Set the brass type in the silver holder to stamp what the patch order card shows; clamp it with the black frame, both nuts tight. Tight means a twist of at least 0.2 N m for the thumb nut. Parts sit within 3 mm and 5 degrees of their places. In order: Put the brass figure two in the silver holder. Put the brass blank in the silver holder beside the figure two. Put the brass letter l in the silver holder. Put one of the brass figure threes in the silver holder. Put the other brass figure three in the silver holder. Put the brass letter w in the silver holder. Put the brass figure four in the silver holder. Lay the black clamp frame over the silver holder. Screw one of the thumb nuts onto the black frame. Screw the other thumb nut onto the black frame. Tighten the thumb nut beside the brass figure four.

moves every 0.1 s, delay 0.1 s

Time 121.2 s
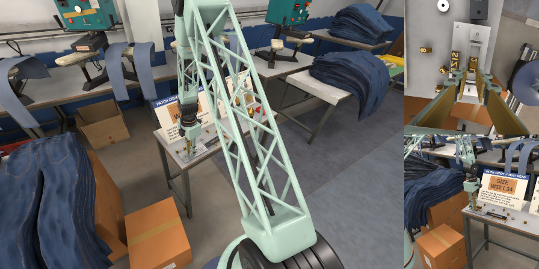C543 R478698424500600500560500420025e492502387

R500498500
R500492500
R500486500500500500504
R502485503500502500500
R506489508500504500500
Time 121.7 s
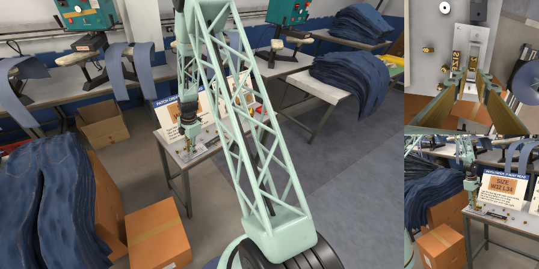C543 R478693425500600500559500419023e493499384

R515495520500511500500
R524498533500518500500
R532500545500525500500
R537501552500529500500
R540500555500531500500
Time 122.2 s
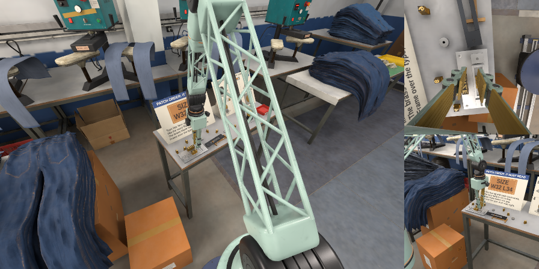C543 R489691440500600499533500405027e501500388

R540501556501531500500
R540500555502530499500
R540500555502530499500
R539501554502530499500
R536501550502528499500
